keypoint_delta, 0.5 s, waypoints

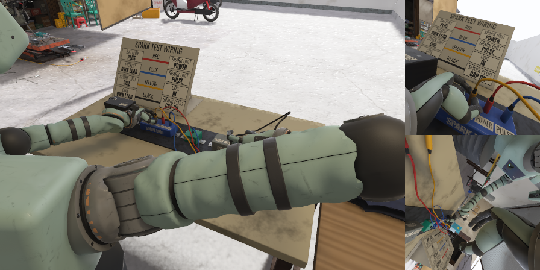R 110 391 571, -28 26 92, -96 0 -29, 36, tips 12 15 104, 18 64 105, 3 64 105. L -173 525 869, 85 48 22, 25 1 -97, 0, tips 16 -30 88, 16 -47 91, 5 -38 53. Base. Camera 572, 1 57 82, 100 -1 0

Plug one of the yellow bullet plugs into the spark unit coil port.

R500500500504500502495500499t499499500i500500500m500500500 L499507499500500501500500501t502482489i504519486m500500500 B500500500
